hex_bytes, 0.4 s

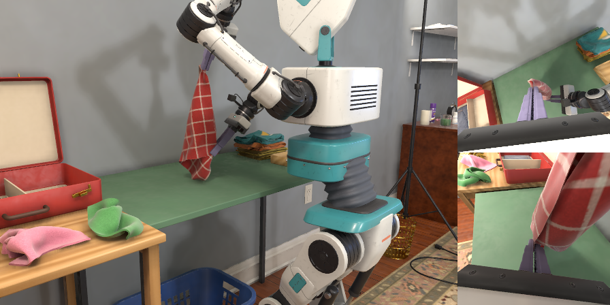R -57 303 1463, -63 75 -20, -31 -1 95, 4. L -84 -10 1466, -34 87 37, 88 15 45, 2. Base. Camera 421, 0 20 98, 100 0 0

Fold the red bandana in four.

800800800800800800FFF800800800800800800FFF800800800
